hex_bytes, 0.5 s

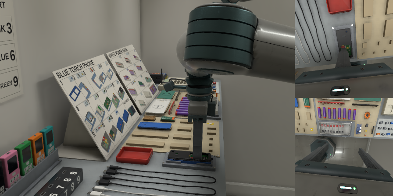R 355 179 1390, 0 100 0, 31 0 95, 128. L 137 385 816, 0 100 0, 20 0 98, 0. Base. Camera 412, 0 26 97, 100 1 0

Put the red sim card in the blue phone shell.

80080080080080080000081D806802800800800FFF800800800
